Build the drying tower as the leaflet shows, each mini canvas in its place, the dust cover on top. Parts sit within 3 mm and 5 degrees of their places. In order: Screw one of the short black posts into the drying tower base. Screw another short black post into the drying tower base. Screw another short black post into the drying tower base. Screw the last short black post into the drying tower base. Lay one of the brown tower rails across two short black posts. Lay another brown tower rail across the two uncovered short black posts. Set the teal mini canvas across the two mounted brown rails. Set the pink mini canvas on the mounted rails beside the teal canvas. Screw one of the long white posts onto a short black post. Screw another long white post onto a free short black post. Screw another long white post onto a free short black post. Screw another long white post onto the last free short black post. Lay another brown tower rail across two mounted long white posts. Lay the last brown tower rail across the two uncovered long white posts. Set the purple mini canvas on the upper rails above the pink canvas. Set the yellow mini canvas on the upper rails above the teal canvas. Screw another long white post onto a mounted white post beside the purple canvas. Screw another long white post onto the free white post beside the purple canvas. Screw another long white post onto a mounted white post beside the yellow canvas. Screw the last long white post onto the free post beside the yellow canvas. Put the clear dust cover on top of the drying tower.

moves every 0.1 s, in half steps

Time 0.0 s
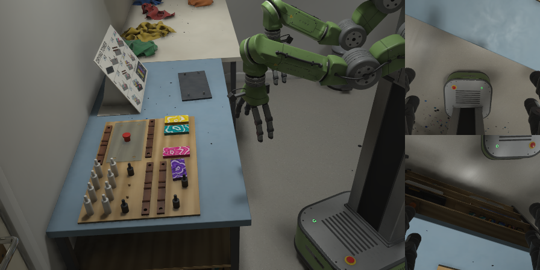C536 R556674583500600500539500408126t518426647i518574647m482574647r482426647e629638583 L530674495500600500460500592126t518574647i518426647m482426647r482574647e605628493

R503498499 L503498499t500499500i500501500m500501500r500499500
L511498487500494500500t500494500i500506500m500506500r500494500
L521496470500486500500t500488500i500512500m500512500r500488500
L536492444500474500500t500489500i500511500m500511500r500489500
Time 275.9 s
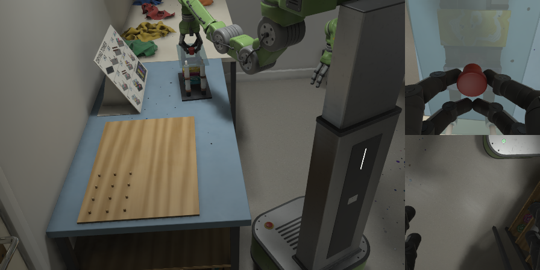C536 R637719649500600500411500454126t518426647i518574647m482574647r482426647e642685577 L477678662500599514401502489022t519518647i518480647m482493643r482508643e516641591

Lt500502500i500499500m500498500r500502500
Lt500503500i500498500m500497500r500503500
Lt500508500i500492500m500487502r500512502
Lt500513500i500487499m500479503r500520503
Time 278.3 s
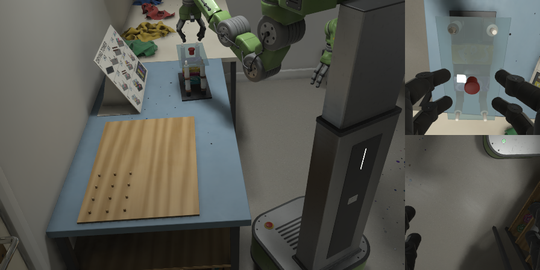C536 R637719649500600500411500454126t518426647i518574647m482574647r482426647e642684577 L479657644498599514401500489050t519533647i518467646m482468647r482532647e520629580

hold
hold
hold
hold
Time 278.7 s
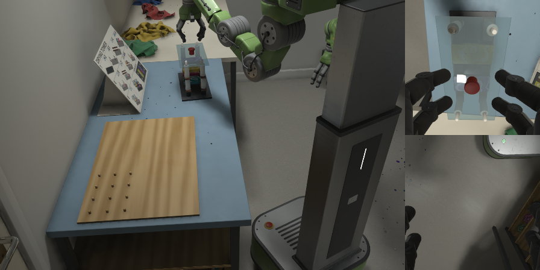C536 R637720649500600500411500454126t518426647i518574647m482574647r482426647e642684577 L479657644498599514401500489050t519533647i518467646m482468647r482532647e520629580

hold
hold
hold
hold
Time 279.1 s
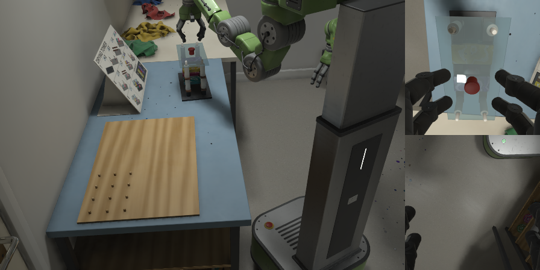C536 R637719649500600500411500454126t518426647i518574647m482574647r482426647e642684577 L479657644498599514401500489050t519533647i518467646m482468647r482532647e520629580

done
